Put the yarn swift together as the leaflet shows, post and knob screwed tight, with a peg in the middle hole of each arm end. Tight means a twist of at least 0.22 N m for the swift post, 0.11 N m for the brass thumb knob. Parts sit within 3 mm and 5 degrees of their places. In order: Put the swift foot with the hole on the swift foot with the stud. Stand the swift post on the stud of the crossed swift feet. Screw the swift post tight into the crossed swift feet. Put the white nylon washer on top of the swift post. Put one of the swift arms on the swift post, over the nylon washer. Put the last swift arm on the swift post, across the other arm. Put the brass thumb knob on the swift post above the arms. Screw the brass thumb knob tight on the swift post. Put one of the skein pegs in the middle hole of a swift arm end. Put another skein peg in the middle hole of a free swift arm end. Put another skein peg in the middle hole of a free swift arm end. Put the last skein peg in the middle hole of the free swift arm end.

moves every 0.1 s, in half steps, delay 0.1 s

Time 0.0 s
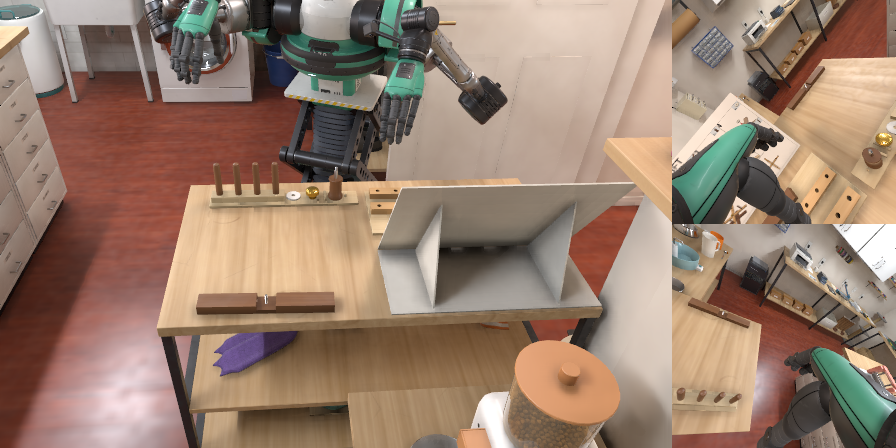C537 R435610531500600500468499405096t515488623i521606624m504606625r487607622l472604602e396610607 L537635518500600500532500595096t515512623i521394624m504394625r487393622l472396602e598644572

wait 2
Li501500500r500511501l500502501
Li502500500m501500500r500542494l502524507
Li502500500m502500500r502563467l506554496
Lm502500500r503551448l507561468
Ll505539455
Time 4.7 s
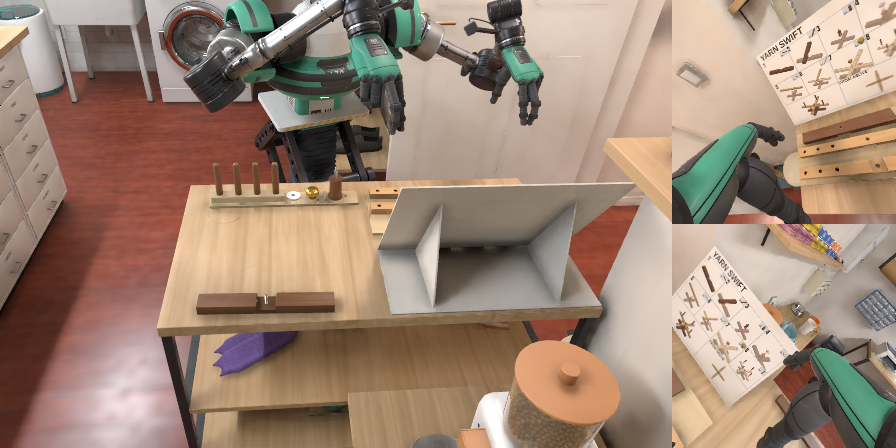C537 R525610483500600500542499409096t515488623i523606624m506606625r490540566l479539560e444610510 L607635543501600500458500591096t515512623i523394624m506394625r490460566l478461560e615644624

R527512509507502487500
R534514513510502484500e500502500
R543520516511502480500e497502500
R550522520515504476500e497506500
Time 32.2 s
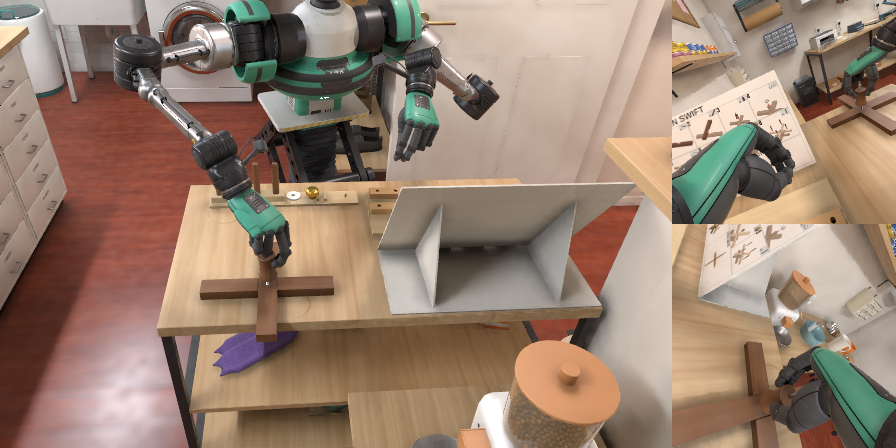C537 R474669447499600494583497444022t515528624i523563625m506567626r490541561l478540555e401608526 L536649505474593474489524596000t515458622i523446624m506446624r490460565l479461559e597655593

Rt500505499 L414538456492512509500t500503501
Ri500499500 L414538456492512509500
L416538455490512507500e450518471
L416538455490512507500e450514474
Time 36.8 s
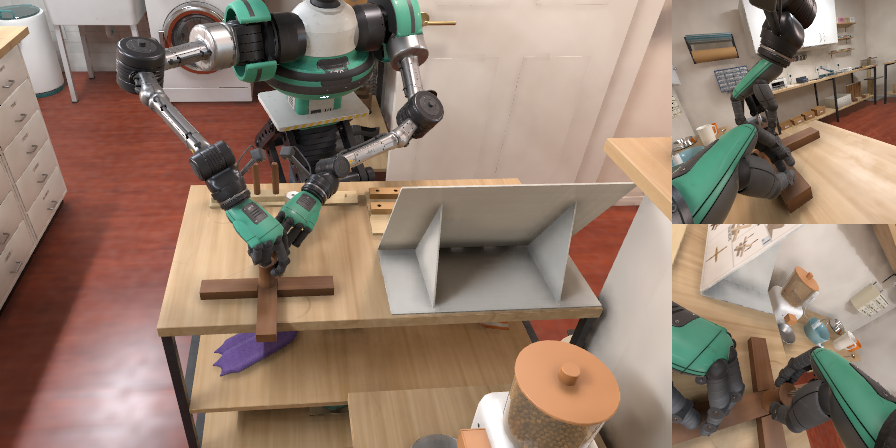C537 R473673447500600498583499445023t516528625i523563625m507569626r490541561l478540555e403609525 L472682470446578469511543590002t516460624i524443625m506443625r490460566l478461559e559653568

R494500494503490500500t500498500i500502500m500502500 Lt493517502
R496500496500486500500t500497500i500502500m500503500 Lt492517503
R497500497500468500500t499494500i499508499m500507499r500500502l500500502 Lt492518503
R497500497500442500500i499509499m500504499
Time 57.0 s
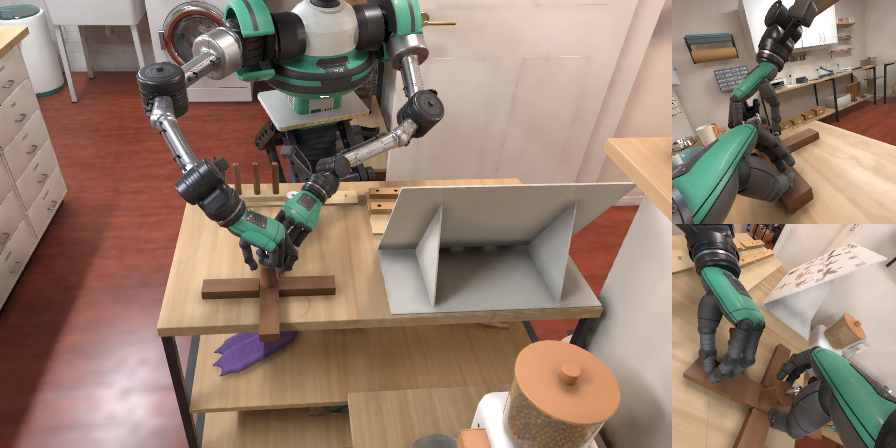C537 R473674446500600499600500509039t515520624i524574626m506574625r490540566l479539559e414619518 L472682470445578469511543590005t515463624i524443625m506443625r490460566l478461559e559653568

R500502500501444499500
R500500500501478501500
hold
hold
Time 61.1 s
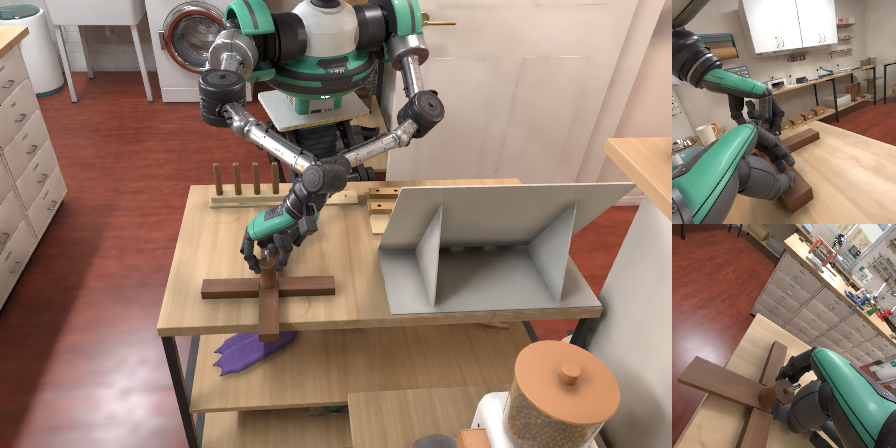C537 R474674446500600499400501509022t514529624i524567626m506566625r489543556l478541551e446619510 L472682470445578469511543590004t516462624i524443625m506443625r490460566l478461559e559653568

hold
Rt504515496i498491498m500494498 Lt495515502
R501500496500498500500t502507498i499496499m500497499
R501500496500492500500t499500500i499500500m500501500r500499500
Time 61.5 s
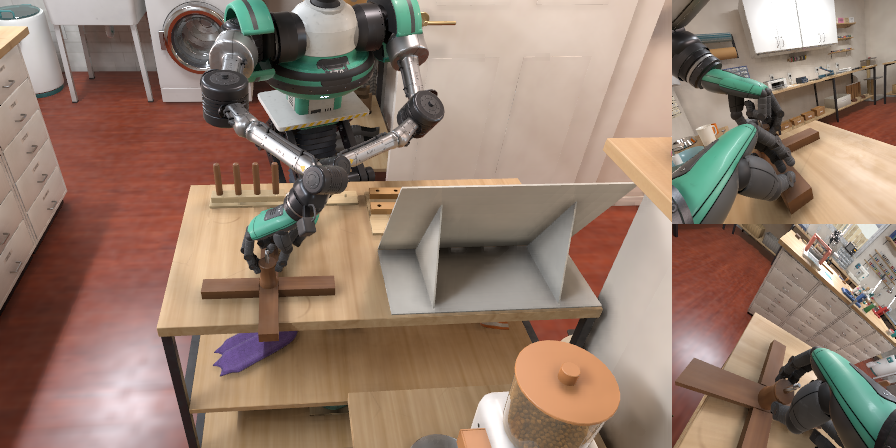C537 R474674446500600499400500510023t515529624i524567626m505566625r490543556l478541551e448619510 L472682470445578469511543590004t516462624i524443625m506443625r490460566l478461559e559653568

R501500496500462500500t500499500i500501500m500501500
R500500497501422499500t500498500i500501500m500502500e418480504
R500500500501400499500t500498500i500502500m500501500
R500502503501394499500t500496500i500504500m500502499
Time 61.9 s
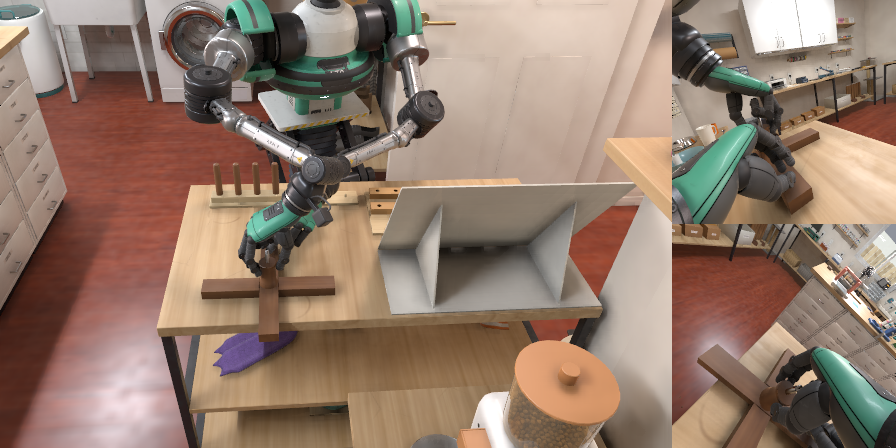C537 R474674445500600499404500470027t514527624i524569626m505569626r490542556l478541551e439617510 L472682470445578469511543590004t516462624i524443625m506443625r490460566l478461559e559653568

R501502501501394499500t500493500i500505499m501506499r500498503l500500503
R500502500500394500500i500504500r500498506l500499503e407490533 Lt494515502
R499502501501394499500i500502500m501502500r500500505l501498506
R499502501501394499500r500500503l500499503
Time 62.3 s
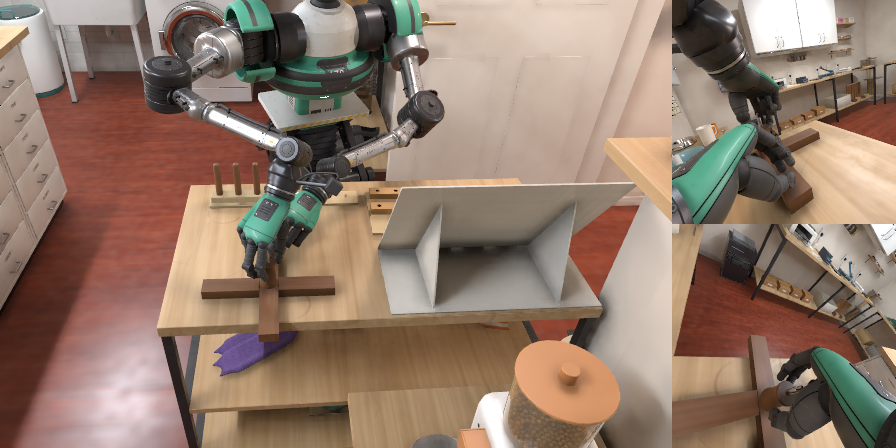C537 R474674446499600500455500411039t514521624i524574625m506575625r490540560l478541554e418615516 L472682470445578469511543590005t516463624i524443625m506443625r490460566l478461559e559653568

R497500500500394497500r500500502l500500502
R497500500500396497500r500500502l500500502e446498536
R496500499501404496500r500500502
R496500496503414497500r500500502
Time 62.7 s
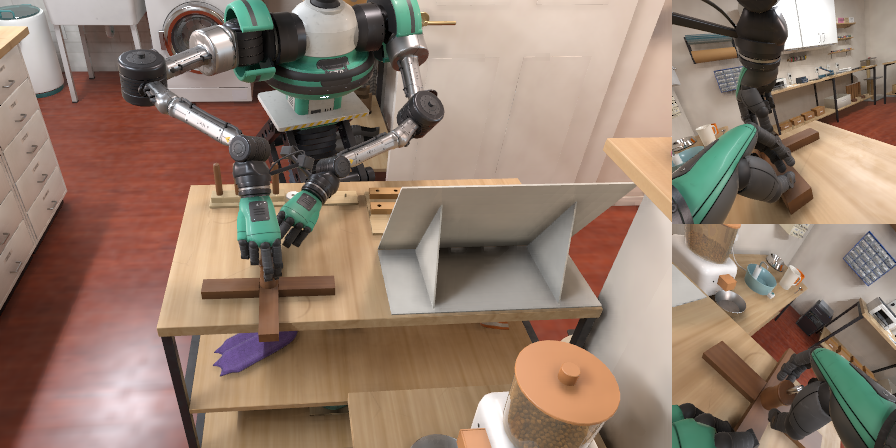C537 R474674447499600500540500408039t514520624i524574626m506574625r490541564l478540558e402615526 L472682470445578469511543590004t515463624i524443625m506443625r490460566l478461559e559653568

R497500494500420497500r500500502l501500501
R499500496500422497500l501500501
R499502496503420497500 Lt494514503
R499500496503414497500l500499501
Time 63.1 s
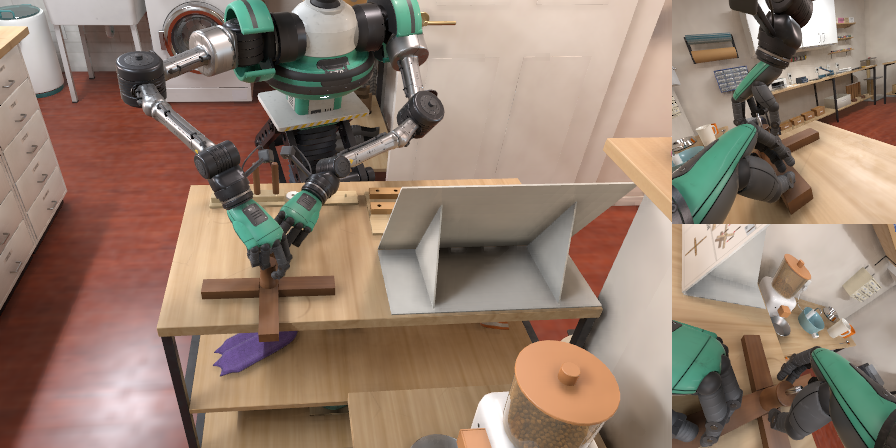C537 R473674446499600499581500441039t514520624i524574626m506574625r490541565l479540559e402616526 L472682470445578469511543590005t515463624i524443625m506443625r490460566l478461559e559653568

R499500496501404499500
R499502496501400499500
R500502497501406499500
R500502497501414499500 Lt495515502
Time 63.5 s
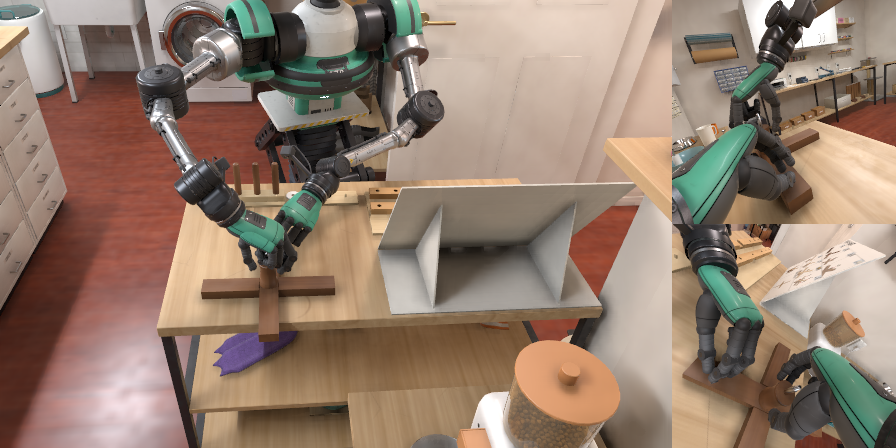C537 R473674446500600499599500516039t514520624i524574626m506574625r490541566l478539560e420621515 L472682470445578469511543590004t515462624i524443625m506443625r490460566l478461559e559653568

R501502499501442499500
R503502500501476501500
R497500500
hold
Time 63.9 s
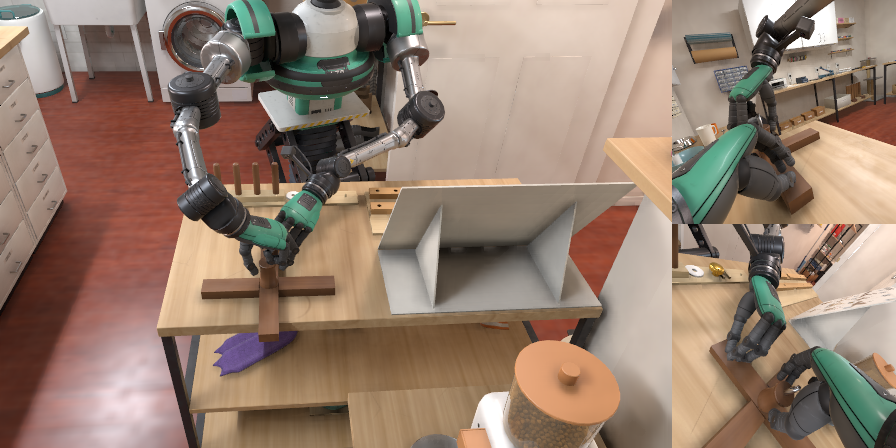C537 R473674446500600499591500541039t514520624i524574626m506574625r490541566l478539560e431621512 L472682470445578469511543590004t516462624i524443625m506443625r490460566l478461559e559653568

hold
hold
R499502496500502500500t501503501i500495500m500497501
R496504496500504500500t501509501i500494500m500491501
R497504497500506500500t501506500i500494500m500495500
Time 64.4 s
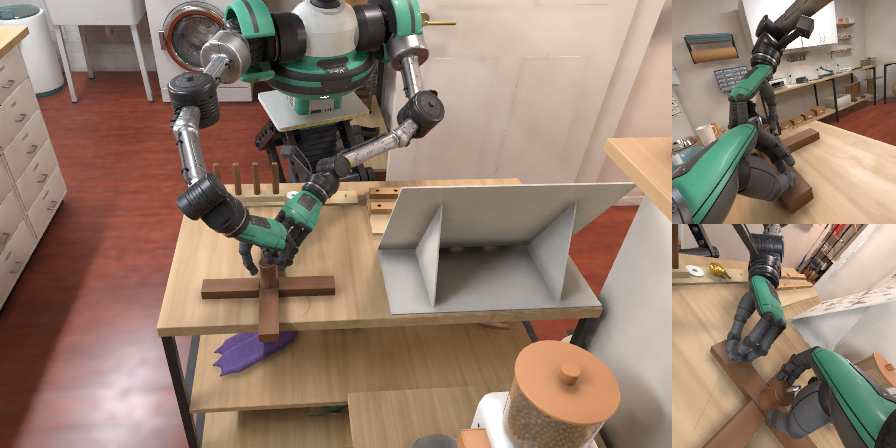C537 R473674446500600499592500540036t515521624i524572626m506572625r490541566l478539560e431621512 L472682470445578469511543590004t516462624i524443625m506443625r490460566l478461559e559653568

R499502499500510500500t500506500i500494500m500494500
R499502499500514500500t500503499i500498500m500497499
R499502499500522500500t501512496i499494498m499493497r500500498l501501498
R499502499500550500500t502521493i498490497m499489495r500500497
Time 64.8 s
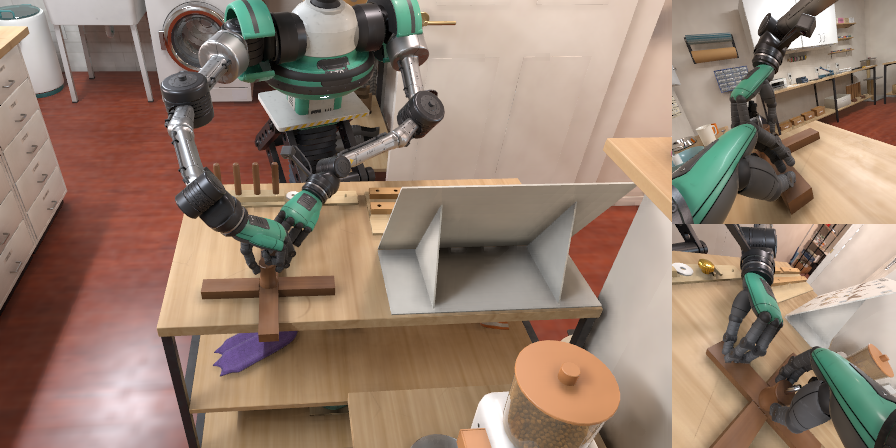C537 R473674446500600499595500532025t515527624i524567626m507568626r490541566l478539559e428622513 L472682470445578469511543590004t516462624i524443625m506443625r490460566l478461559e559653568

R499502499500578500500t503523492i498489496m499488495l501501497e402492539
R497500500500592500500t503525491i498488496m500487495r500500497
R499500501500596500500i498487496r500500497l500500498
R501500501499592499500l500500498 Lt494515502
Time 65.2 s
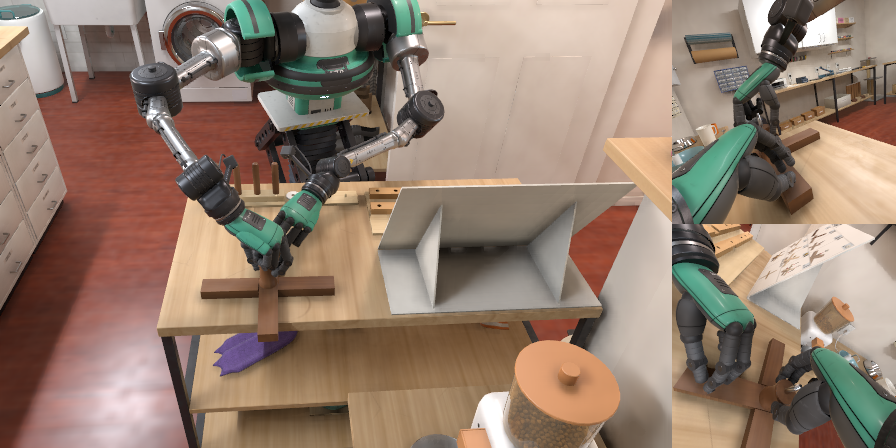C537 R473674446499600500597501475022t515529623i524566625m506566625r490541562l479540556e410620520 L472682470445578469511543590004t516462624i524443625m506443625r490460566l478461559e559653568

R503500500499586499500r500500497l500500498
R501500499500582500500t503522492i499489497m500488496l500501498
R503500500500582500500t504521493i499490497m500489496r500501497l500501498e490484507
R503500500499584501500t503520493l500501498
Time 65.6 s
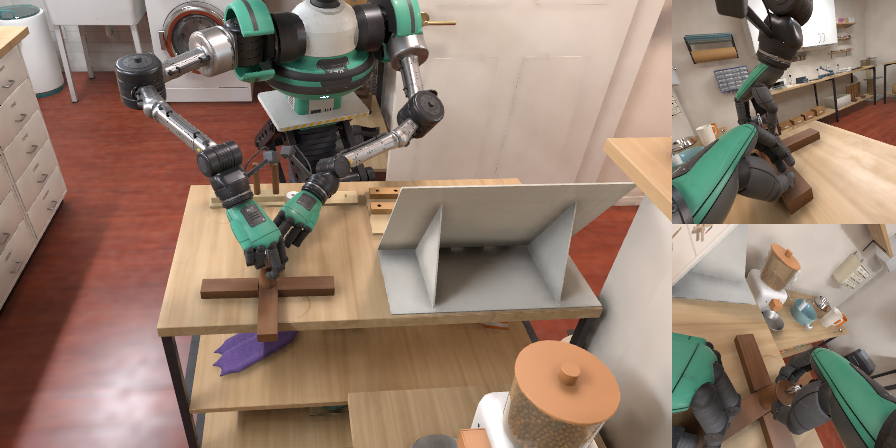C537 R473674446500600500562500422022t514529624i524566625m506567625r490541559l478540554e401618526 L472682470445578469511543590005t516463624i524443625m506443625r490460566l478461559e559653568

R503502500499590501500t504518494i498491497m499490496r500501498l500501498e520504485
R504502499499598501500r500501498
R503500497499602501500t504517495
R503500497500604503500r500501499
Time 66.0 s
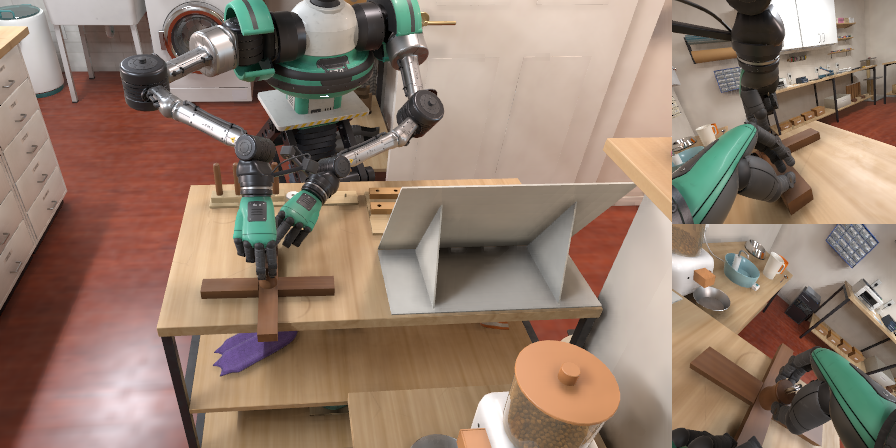C537 R473674446501600500498500400022t514529624i524566625m505566625r490542556l478542551e404617524 L472682470445578469511543590005t515463624i524443625m506443625r490460566l478461559e559652568

R504500496500606503500t503519494e583502455
R504500496500606503500e595496456
R503500497500606503500t504521493i498490497m501490496
R501498496500606503500t504522493i498489497m501489496
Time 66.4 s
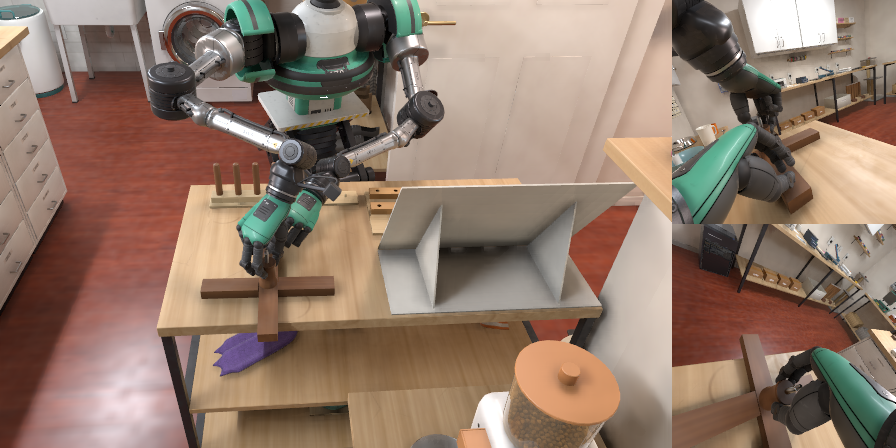C537 R474674446501600500428500431022t514529624i524566625m505566625r490543556l478542551e420618515 L472682470445578469511543590004t516463624i524443625m506443625r490460566l478461559e559653568

R501498496501606501500e607508478
R501498496501604501500
R503498497500580503500
R503498500500540503500
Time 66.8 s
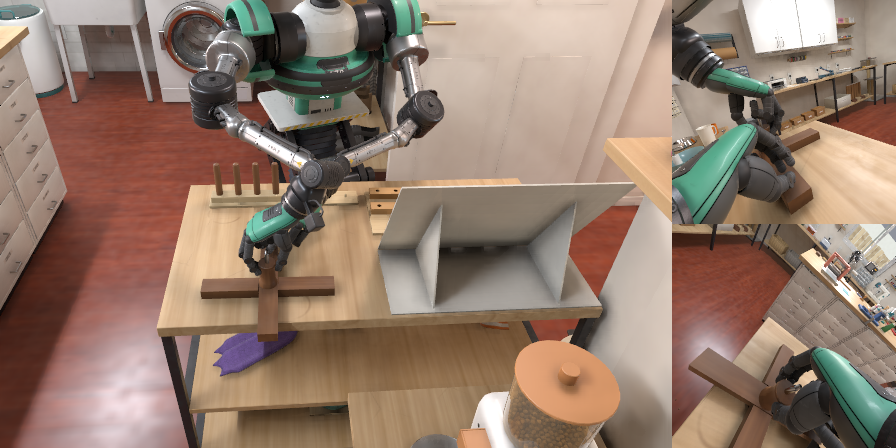C537 R474674445501600499400501505022t514529624i524566625m506567625r490543556l478542551e446621510 L472682470445578469511543590005t516463624i524443625m506443625r490460566l478461559e559653568

R501498499t505520493i498490497m499489496
Rt505518494m499490496
Lt494514502
Rt502509498i500495499m500495499
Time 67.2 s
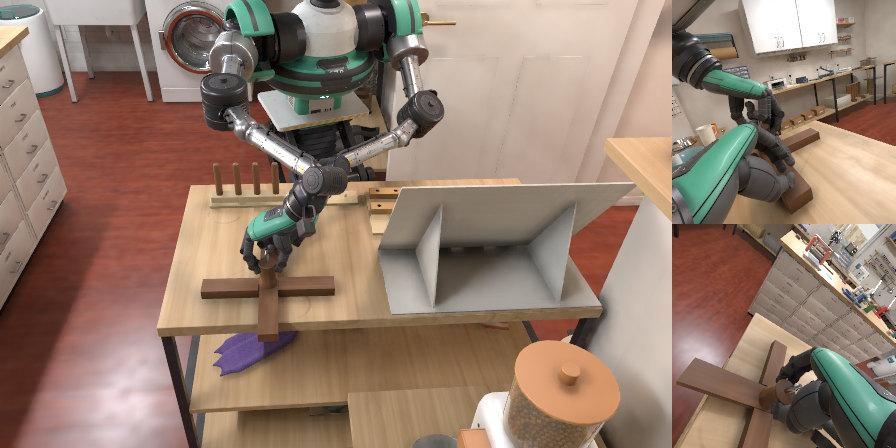C537 R474674445500600499400500510022t515529624i523567625m505567625r490543556l478542551e448621510 L472682470445578469511543590005t515463624i524443625m506443625r490460566l478461559e559653568

R501498499500496500500t499500500i501500500m501500500
R501498499500470500500t499499500i500501500m501501500
R501500499501428499500t499498500i500501500m501501500e426488501 Lt495514503
R501502499501402499500t500498500i499501500m500501500
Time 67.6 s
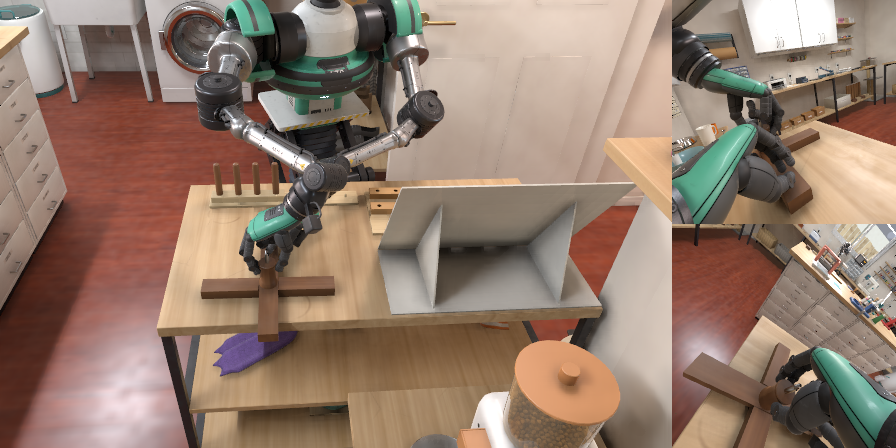C537 R474674445500600499400500493026t514528624i524569625m506569626r490543556l478542551e445621510 L472682470445578469511543590004t515463624i524443625m506443625r490460566l478461559e559653568

R499502501501394499500t500497500i500502500m500501499
R499502501501394499500t500493500i500505500m500505499r500500503l501498502e401486525
R499502501501394499500i500504500r500499504l501498503
R499502501501394499500t501495500m500503500r500498507l500498505
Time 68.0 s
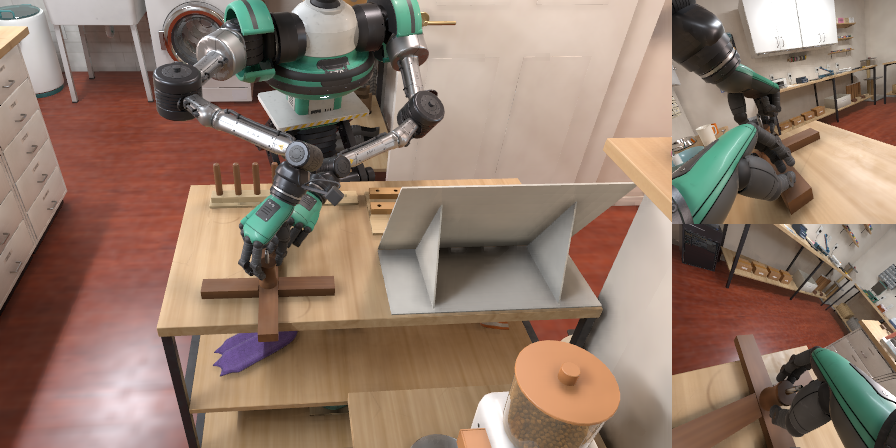C537 R474674446500600500435500424034t514523624i524572625m506572625r490542557l479540552e423618514 L472682470445578469511543590004t516462624i524443625m506443625r490460566l478461559e559653568

R499502501500394497500l500499504 Lt494514502
R497502500500396497500r499500504e429496542
R496502499501398499500r500500502l501500502
R497500497500402497500r500500502
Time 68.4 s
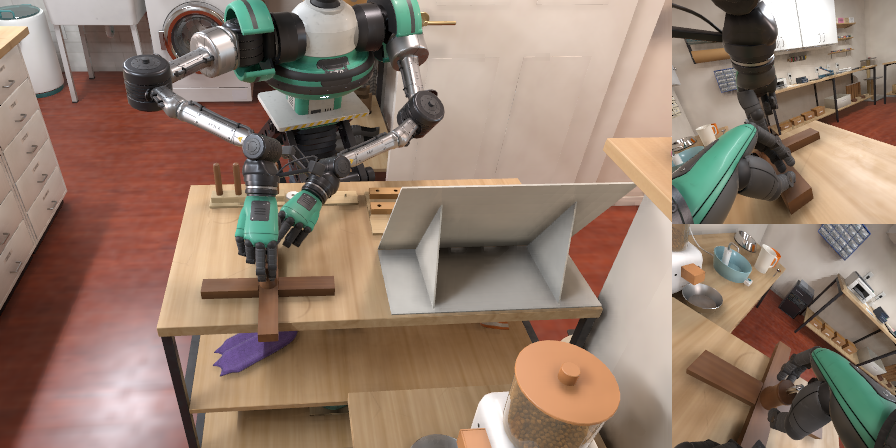C537 R474674447499600500519500402039t515520624i524573625m506574625r490541564l479539557e403617524 L472682470445578469511543590004t516462624i524443625m506443625r490460566l478461559e559653568

R499500496501410496500l500500502
R496502496501416496500r500500502 Lt494515502
R497500494501418496500
R497502494501420499500
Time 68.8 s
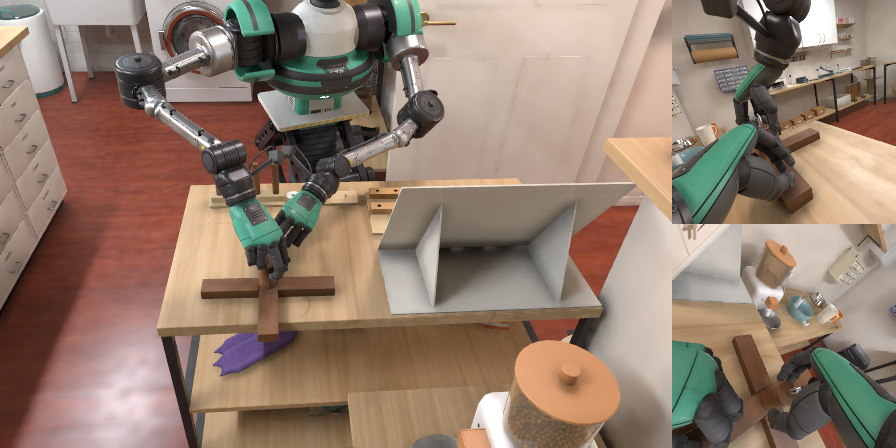C537 R473674446499600499570500429039t515520624i524573625m506574625r490541566l478539559e401618526 L472682470445578469511543590004t516462624i524443625m506443625r490460566l478461559e559653568

R499500496501416499500e538508472
R500502497501408499500
R499500496500404497500
R500502497501408499500
